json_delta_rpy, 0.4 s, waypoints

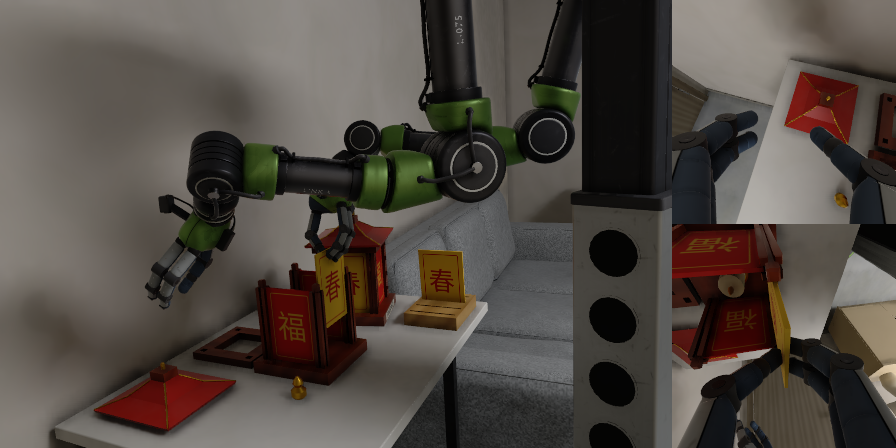R 390 199 1032, -33 39 -86, -88 -45 13, 0, tips 0 -8 145, 12 7 147, -12 7 146. L 371 523 1047, 43 39 -82, 56 -82 -10, 51, tips 0 35 146, 12 -34 146, -12 -34 147. Base. Camera -460 856 1299, 77 -61 -19, -64 -77 -8

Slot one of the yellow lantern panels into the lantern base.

{"right": {"position": {"x": -0.4, "y": -0.2, "z": -53.4}, "rotation": {"roll": 0.1, "pitch": -0.2, "yaw": -0.1}, "thumb": {"thumb_x": 0.0, "thumb_y": 14.2, "thumb_z": -6.3}, "index": {"index_x": 0.0, "index_y": -12.2, "index_z": -5.4}, "middle": {"middle_x": 0.0, "middle_y": -11.2, "middle_z": -5.3}}, "left": {"position": {"x": 0.1, "y": 0.2, "z": -0.1}, "thumb": {"thumb_x": 0.0, "thumb_y": 0.2, "thumb_z": 0.0}, "index": {"index_x": 0.0, "index_y": -0.3, "index_z": 0.7}, "middle": {"middle_x": 0.0, "middle_y": -0.8, "middle_z": -0.1}}, "base": {"forward": 0.1, "left": 0.0, "turn_left": 0.0}}
